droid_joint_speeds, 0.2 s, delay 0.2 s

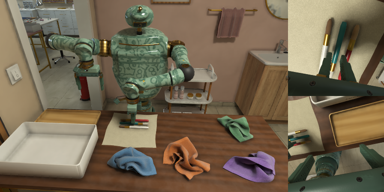R joints 126 50 -104 110 145 -111 95, 450 -229 219, -1 1 -100, 0 -100 -1, 110. L joints 94 9 -97 86 116 -99 17, 476 -7 36, 0 0 -100, -100 1 0, 21. Torso joints 298. Base. Camera 1302 100 686, -86 -5 -51, -6 100 0

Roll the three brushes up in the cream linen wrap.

[0.00, 0.00, 0.00, 0.00, 0.00, 0.00, 0.00, 0.00, 0.00, 0.01, 0.00, 0.00, 0.01, 0.00, -0.01, 0.26, 0.000, 0.000, 0.000, 0.00]
